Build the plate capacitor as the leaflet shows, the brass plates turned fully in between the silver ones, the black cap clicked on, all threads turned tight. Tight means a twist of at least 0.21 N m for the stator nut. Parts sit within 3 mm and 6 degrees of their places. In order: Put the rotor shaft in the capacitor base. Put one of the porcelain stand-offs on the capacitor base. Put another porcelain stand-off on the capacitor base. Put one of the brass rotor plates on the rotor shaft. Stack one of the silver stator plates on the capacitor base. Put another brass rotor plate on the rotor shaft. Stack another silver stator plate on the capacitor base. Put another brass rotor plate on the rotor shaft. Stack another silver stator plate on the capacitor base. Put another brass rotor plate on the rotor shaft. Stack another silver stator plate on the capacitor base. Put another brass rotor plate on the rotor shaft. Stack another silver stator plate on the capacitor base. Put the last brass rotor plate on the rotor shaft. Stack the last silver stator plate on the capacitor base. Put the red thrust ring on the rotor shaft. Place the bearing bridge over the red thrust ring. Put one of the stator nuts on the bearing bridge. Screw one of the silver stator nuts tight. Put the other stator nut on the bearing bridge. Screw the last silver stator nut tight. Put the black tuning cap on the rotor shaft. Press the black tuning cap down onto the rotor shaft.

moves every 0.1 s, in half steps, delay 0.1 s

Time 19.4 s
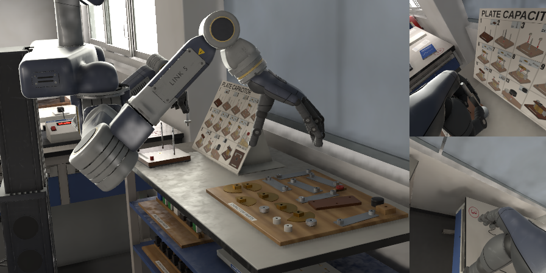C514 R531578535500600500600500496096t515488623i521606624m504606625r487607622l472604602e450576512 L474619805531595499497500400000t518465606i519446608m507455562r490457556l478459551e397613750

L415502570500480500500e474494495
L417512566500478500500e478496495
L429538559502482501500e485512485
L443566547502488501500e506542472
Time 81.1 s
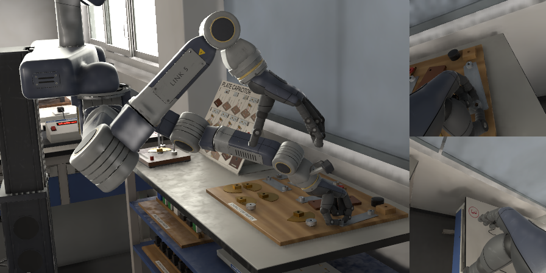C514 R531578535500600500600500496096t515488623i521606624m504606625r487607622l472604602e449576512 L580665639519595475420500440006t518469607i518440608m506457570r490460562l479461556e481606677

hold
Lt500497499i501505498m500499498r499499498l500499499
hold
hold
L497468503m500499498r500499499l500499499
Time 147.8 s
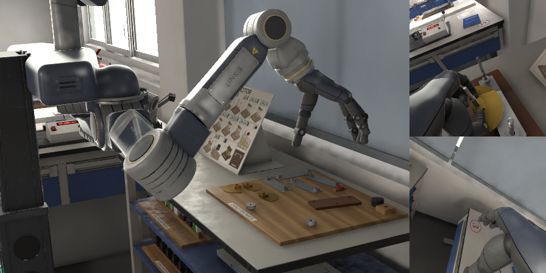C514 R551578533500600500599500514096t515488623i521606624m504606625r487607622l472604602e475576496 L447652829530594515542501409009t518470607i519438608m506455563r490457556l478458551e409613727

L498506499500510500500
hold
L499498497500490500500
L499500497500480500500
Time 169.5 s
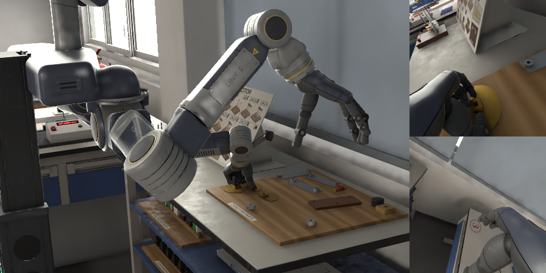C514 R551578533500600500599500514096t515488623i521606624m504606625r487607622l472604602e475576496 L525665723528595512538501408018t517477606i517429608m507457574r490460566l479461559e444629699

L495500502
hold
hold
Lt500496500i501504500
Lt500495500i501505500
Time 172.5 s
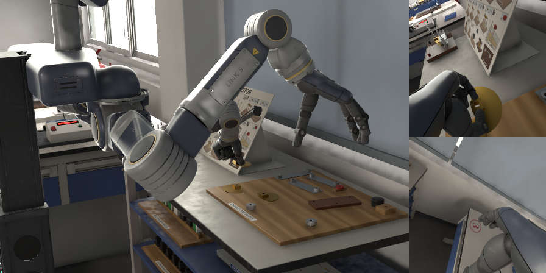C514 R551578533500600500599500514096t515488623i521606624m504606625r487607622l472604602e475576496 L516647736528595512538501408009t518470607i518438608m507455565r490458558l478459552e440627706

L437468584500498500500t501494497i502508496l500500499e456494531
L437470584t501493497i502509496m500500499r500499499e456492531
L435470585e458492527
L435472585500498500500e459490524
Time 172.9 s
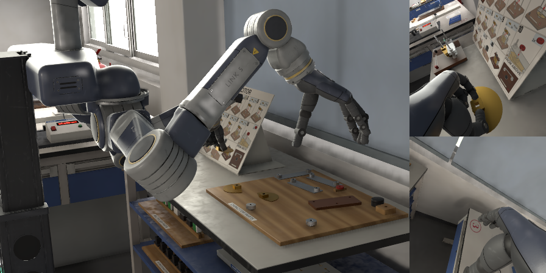C514 R551578533500600500599500514096t515488623i521606624m504606625r487607622l472604602e475576496 L503640755528595513539501408009t518470607i518438608m507455563r490457556l478458551e430626712

L435474585e462488523
L435474585e464486522
L435476585500498500500e466486522
L435476585e469482521
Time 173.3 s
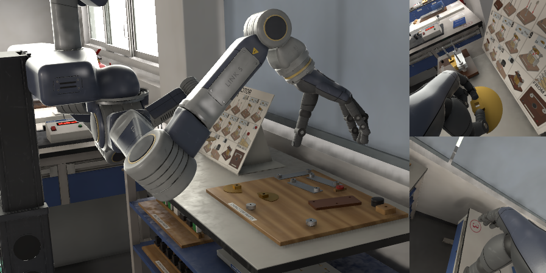C514 R551578533500600500599500514096t515488623i521606624m504606625r487607622l472604602e475576496 L489634774528595512540500408009t518470607i518438608m507455563r490457556l478458551e421623717

L434478587e469480521
L435480585503498499500e472478520
L435484585
L434486587
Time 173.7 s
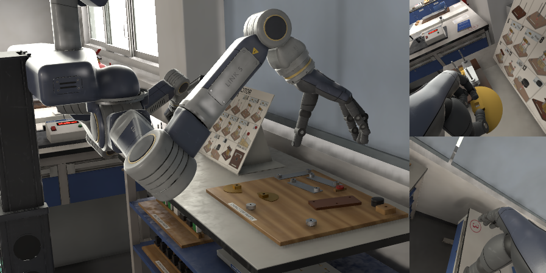C514 R551578533500600500599500514096t515488623i521606624m504606625r487607622l472604602e475576496 L475630793528595513541501409009t518470607i518438608m507455563r490457556l478458551e414619722

L434488587500498500500
L435488585
L435490585e483462523
L435494585503498499500e485458524
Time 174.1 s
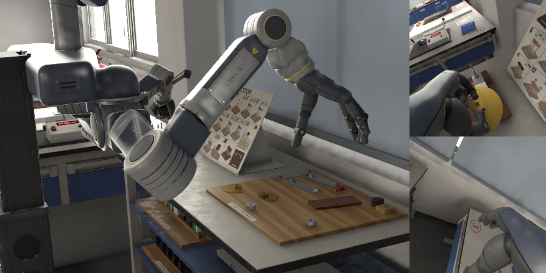C514 R551578533500600500599500514096t515488623i521606624m504606625r487607622l472604602e475576496 L461628812527595513542500409009t518470607i518438608m507455563r490457556l478458551e410613727

L436500583
L451516564
L467528540
L486522518
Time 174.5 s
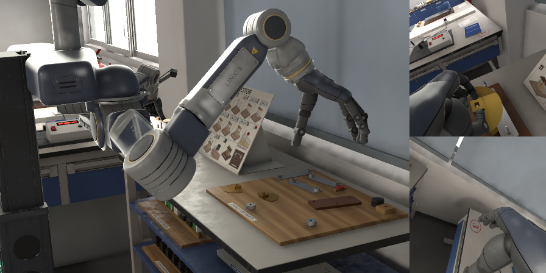C514 R550578534500600500599500514096t515488623i521606624m504606625r487607622l472604602e475576496 L449630828528595513543500409009t518470607i518438608m507455563r490457556l478458551e409605731

L497506503
hold
hold
hold
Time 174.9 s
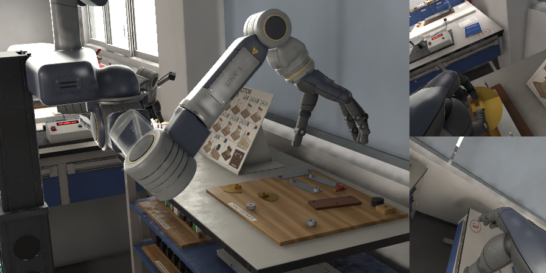C514 R551578533500600500599500514096t515488623i521606624m504606625r487607622l472604602e475576496 L448632830527595514543501410009t518470607i518438608m507455563r490457556l478458551e409605731

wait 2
L500498496
hold
L499498497
hold
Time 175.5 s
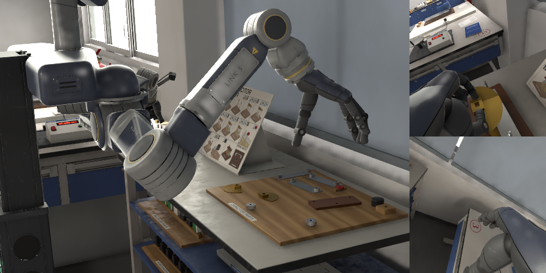C514 R551578533500600500599500514096t515488623i521606624m504606625r487607622l472604602e475576496 L448632830527595514543501410009t518470607i518438608m507455563r490457556l478458551e409605731

hold
L496500498500498500500
L493500497500496500500
L493500495501496498500
L495500496503498499500
L496504498
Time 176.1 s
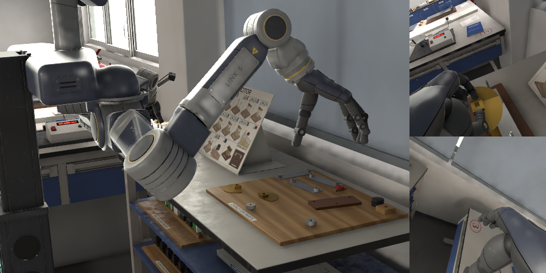C514 R551578533500600500599500514096t515488623i521606624m504606625r487607622l472604602e475576496 L448632829528595515545501411009t518470607i518438608m507455563r490457556l478458551e408606731

L496510498
L497516497
L498520499
L498524499
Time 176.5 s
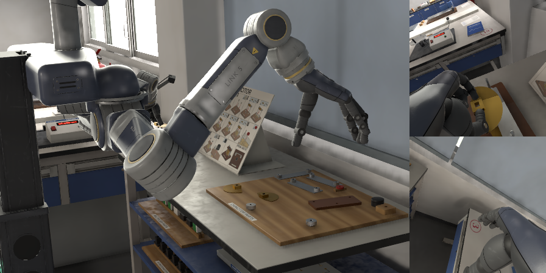C514 R551578533500600500599500514096t515488623i521606624m504606625r487607622l472604602e475576496 L447635829527595516545502411009t518470607i518438608m507455563r490457556l478458551e408607730

L499528497
L499524497
L499520497
L498514499
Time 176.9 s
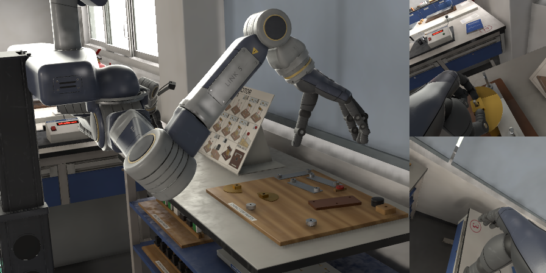C514 R551578533500600500599500514096t515488623i521606624m504606625r487607622l472604602e475576496 L447641829527595516545502411009t518470607i518438608m507455563r490457556l478458551e408609729

L498510499
hold
hold
L496498498
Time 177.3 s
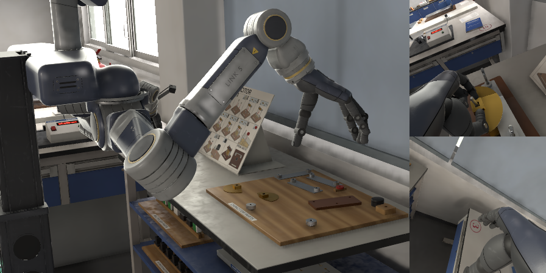C514 R551578533500600500599500514096t515488623i521606624m504606625r487607622l472604602e475576496 L447643829527595516545502411009t518470607i518438608m507455563r490457556l478458551e408610728

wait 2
L499498497
L499506497
L498522499
L498532499
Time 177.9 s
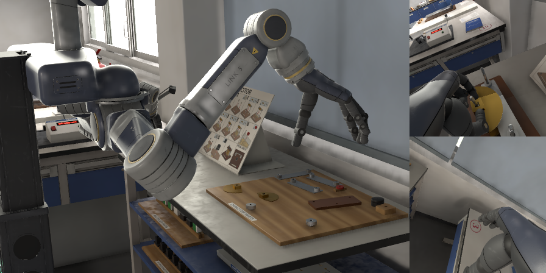C514 R551578533500600500599500514096t515488623i521606624m504606625r487607622l472604602e475576496 L447645829527595516545502411009t518470607i518438608m507455563r490457556l478458551e408611728

L499530497
L499518497
hold
hold
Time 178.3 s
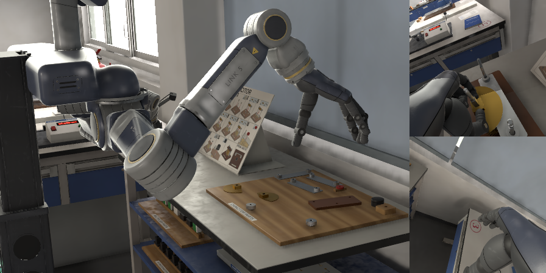C514 R551578534500600500599500514096t515488623i521606624m504606625r487607622l472604602e475576496 L447650829527595516545502411009t518470607i518438608m507455563r490457556l478458551e409612727

hold
Lt500497499i501505498
Lt500501500i500501500
Lt500502500i500499500
Lt500503500i500497500
Lt500504501i500496500
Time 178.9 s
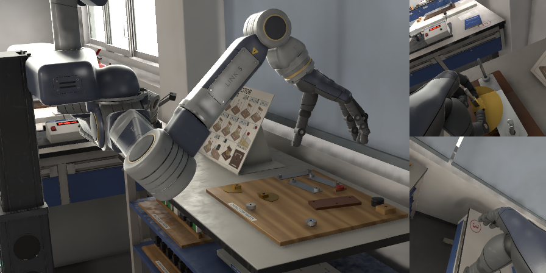C514 R550578533500600500599500514096t515488623i521606624m504606625r487607622l472604602e475576496 L447650829527595516545502411010t518472607i518437609m507455563r490457556l478458551e409612727

Lt499505500i499493499m500501503r500501502l500500501
Lt499502499i499495499m500500506r500500504l500501504
Lm500502507r500501504l500501503
Li499500500m500500506l501502505
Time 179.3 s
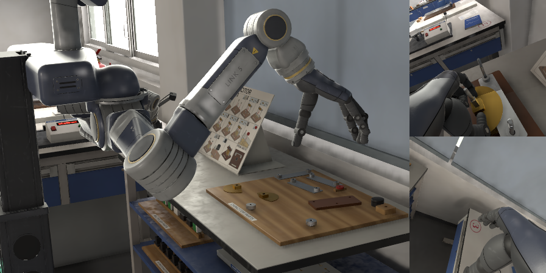C514 R551578533500600500599500514096t515488623i521606624m504606625r487607622l472604602e475576496 L447650829527595516545502411018t518476607i518431608m507456566r490458558l478459553e409612727

Lm499500505r500503504l501501503
Lr500502504l500500503
L498498499m500500502r500501505l500500502
L498482499m500500501r500500502
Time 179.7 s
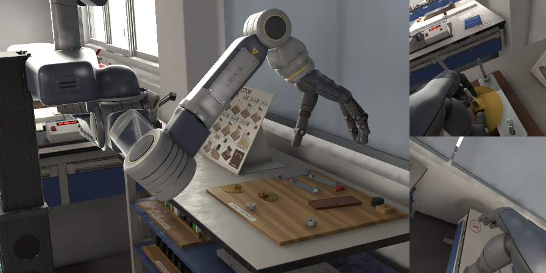C514 R551578533500600500599500514096t515488623i521606624m504606625r487607622l472604602e475576496 L447650829527595516545502411017t517476606i517430608m506456573r490460563l478460557e409612727

L498456499r500500502e493484510
L499428497l501500501e492476514
L500408496e497468518
L515414480500496500500
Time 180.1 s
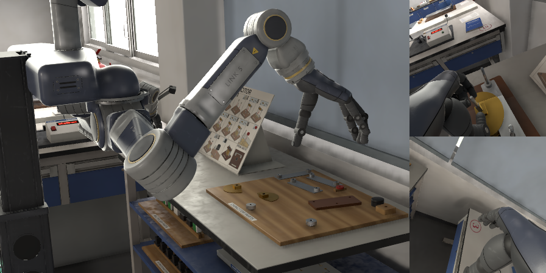C514 R551578534500600500599500514096t515488623i521606624m504606625r487607622l472604602e475576496 L447642829527595516545502411017t517476606i517430608m506457574r490460566l478461559e408610729

L542444453498488499500
L564476432498482499500
L572498424499480502500
L573510422499480502500
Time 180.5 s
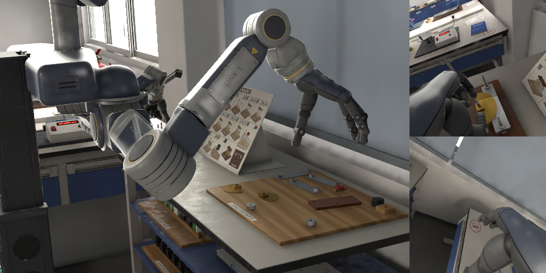C514 R550578533500600500599500514096t515488623i521606624m504606625r487607622l472604602e475576496 L455629821527595518552501414017t517476606i517430608m506457574r490460566l479460560e411609729

L573516422498480499500e542514488
L573518422498480499500e545510487
L570520424499480502500e552510485
L570526424497480501500e555508483
